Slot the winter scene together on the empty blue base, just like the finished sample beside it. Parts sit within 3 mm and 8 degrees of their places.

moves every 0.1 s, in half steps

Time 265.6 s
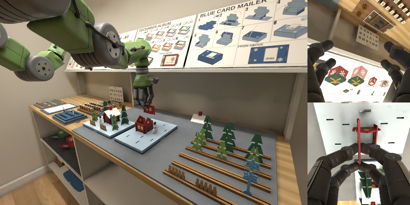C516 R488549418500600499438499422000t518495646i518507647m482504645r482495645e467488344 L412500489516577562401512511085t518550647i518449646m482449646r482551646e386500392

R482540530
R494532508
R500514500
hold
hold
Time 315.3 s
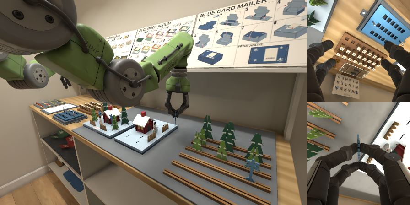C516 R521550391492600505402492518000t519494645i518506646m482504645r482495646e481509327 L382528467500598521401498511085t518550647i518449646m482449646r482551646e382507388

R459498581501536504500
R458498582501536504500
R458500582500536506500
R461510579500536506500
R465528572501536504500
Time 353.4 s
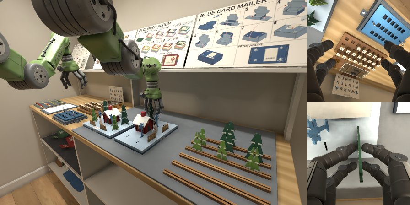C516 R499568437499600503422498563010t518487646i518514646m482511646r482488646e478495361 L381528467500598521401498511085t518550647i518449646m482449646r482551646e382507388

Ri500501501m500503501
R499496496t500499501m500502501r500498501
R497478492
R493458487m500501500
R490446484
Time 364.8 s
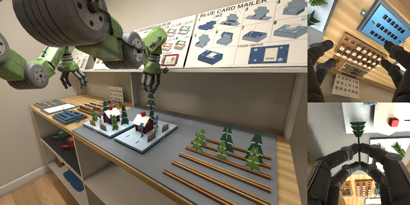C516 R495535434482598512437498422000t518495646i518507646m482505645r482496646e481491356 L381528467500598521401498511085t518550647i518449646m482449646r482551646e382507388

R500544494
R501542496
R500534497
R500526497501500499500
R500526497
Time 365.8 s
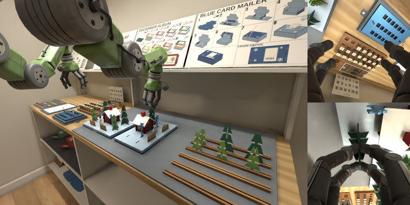C516 R495556434482598512437498422000t518495646i518507646m482505645r482496646e480498354 L381528467500598521401498511085t518550647i518449646m482449646r482551646e382507388

R500524497
R500514497t500523486i500464476m500467478r500534476
R500504497t500508496i500486494m500488494r500513494
Rt500499500i500500501m500501500r500499500
Rt500499500i500501500
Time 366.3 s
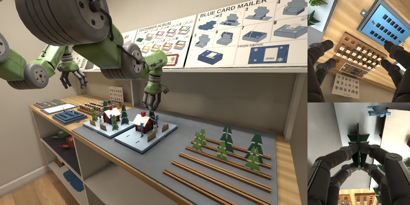C516 R495559434483598512437499422000t518493646i518508647m482507646r482494646e480498354 L381528467500598521401498511085t518550647i518449646m482449646r482551646e382507388

Rt500499499i500502499m500501499r500499499
Rt500499499i500502499m500501499r500499499
Rt500495500i500505500m500505500r500494500
Rt500493501i500506501m500505501r500493501
Rt500495501i500504500m500505501
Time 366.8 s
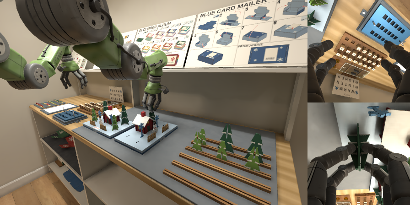C516 R495559434483598512437498422012t518486646i518514647m482512646r482488646e480499354 L381528467500598521401498511085t518550647i518449646m482449646r482551646e382507388

Ri500501500
R500494497r500498500
R500478497
R500458497
R500448497
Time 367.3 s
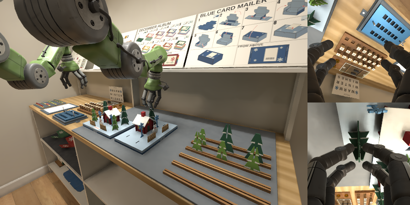C516 R495553434483598513437499422013t518486647i518514646m482514646r482486647e480498353 L381528467500598521401498511085t518550647i518449646m482449646r482551646e382507388

R503450494
R520456480501500501500
R540466463501500504500
R558480445501500504500
R572490433504500504500
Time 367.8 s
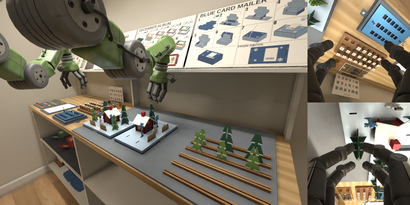C516 R505545426481597514437499423013t518486647i518514646m482514646r482486647e483498349 L381528467500598521401498511085t518550647i518449646m482449646r482551646e382507388

R578498428504498504500
R578498428503498506500
R578498428503500506500
R578500428504500504500
R579500429504500504500
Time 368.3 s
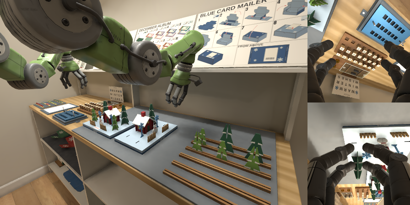C516 R526545407476595519437500422013t518486647i518514646m482514646r482486647e491500338 L381528467500598521401498511085t518550647i518449646m482449646r482551646e382507388

R579498429504500504500
R578498428504500504500
R578500428503500506500e540480474
R578498431504500504500
R578498431504500504500
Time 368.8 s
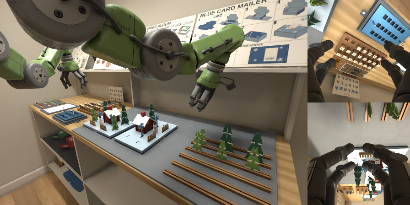C516 R547544389471593523437500422013t518486647i518514646m482514646r482486647e502497330 L382528467500598521401498511085t518550647i518449646m482449646r482551646e382506388

R576500429504500504500
R573498432504498504500
R559500443
R542498457501500501500
R520498477
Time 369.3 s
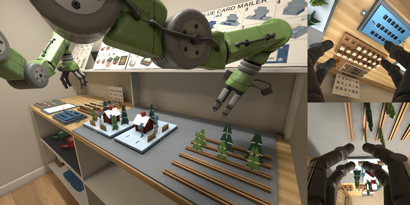C516 R562544375468591525438500422013t518486647i518514646m482514646r482486647e513491325 L382528467500598521401498511085t518550647i518449646m482449646r482551646e382507388

R506498492
hold
hold
hold
hold
R497498500
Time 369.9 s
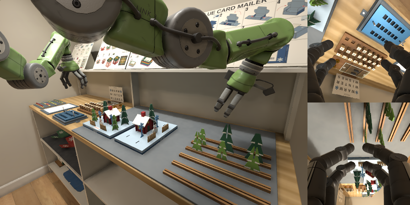C516 R563544375468591525438500422013t518486647i518514646m482514646r482486647e514491325 L382528467500598521401498511085t518550647i518449646m482449646r482551646e382507388

hold
R497498500
hold
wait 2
R494508480
R491522463
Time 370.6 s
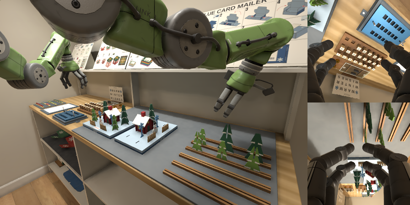C516 R563545374468591525438500422013t518486647i518514646m482514646r482486647e513492324 L382528467500598521401498511085t518550647i518449646m482449646r482551646e382507388

R493536465
R496544476
R496554487500498500500
R499558496
R499556499
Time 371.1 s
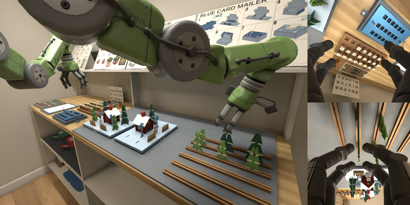C516 R562558368467591525439500421013t518486647i518514646m482514646r482486647e511497321 L382528467500598521401498511085t518550647i518449646m482449646r482551646e382507388

R497552500
R499540499
R499526499
R497512497
hold
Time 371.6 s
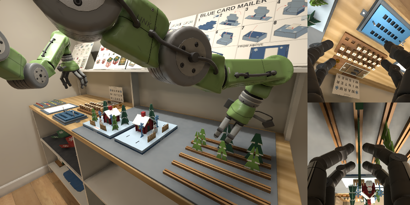C516 R562568368467591525439500421013t518486647i518514646m482514646r482486647e512498322 L382528467500598521401498511085t518550647i518449646m482449646r482551646e382507388

hold
Rt500503500i500497500m500498500r500503500
Rt500505500i500495500m500496500r500505500
Rt500505500i500495500m500496500r500505500
Rt500505500i500495500m500496500r500505500
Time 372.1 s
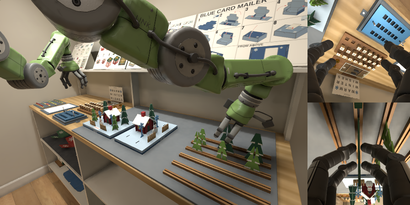C516 R562568368468591525438500421004t518490647i518510647m482511646r482489647e512499322 L382528467500598521401498511085t518550647i518449646m482449646r482551646e382507388

Rt500505500i500495500m500496500r500505500
Rt500505500i500495500m500496500r500505500
Rt500500499i500500499m500495501
Rt500507496i500489494m500492496r500509495
Rt500520489i500471483m500474484r500526484
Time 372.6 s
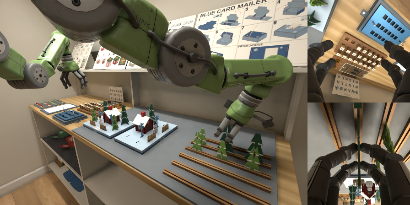C516 R562568368468591525438500421000t518493647i518508646m482507647r482494647e512499322 L382528467500598521401498511085t518550647i518449646m482449646r482551646e382507388

Rt500530480i500459470m500462469r500539469
Rt500532478i500457466m500459467r500541466
hold
Rm500461468
R499492499
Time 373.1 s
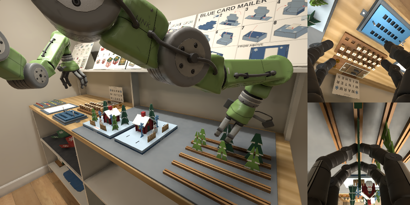C516 R562568368468591525438500421000t518495646i518507646m482505645r482496645e512499322 L382528467500598521401498511085t518550647i518449646m482449646r482551646e382507388

R499484499
R499466499499504499500
R499446499497510497500
R492424500496520496500
R482414504493528496500
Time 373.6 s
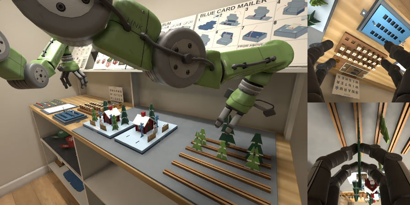C516 R561557368472592526432500426000t518495646i518507646m482505645r482496645e508499320 L382528467500598521401498511085t518550647i518449646m482449646r482551646e382507388

R459418513490534496500
R435434523492536494500
R417462530493536496500
R408484533493534496500
R405496536494534497500
